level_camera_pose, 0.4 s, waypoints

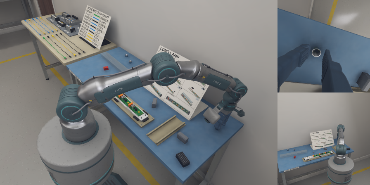R 433 814 705, -9 99 -7, -77 -12 -63, 35. Base. Camera 853, 1 64 77, 100 -1 0
R608704426491599493423488437035 B500500500

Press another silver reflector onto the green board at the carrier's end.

R608705426491599493423489437035
